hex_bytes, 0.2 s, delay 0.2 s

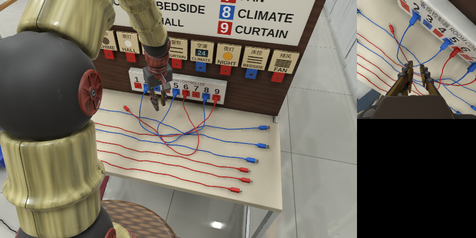R -82 686 702, -4 99 10, 90 -1 43, 20. Camera 820, -1 74 67, 100 1 0

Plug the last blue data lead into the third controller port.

95161F83E8347FA664D32
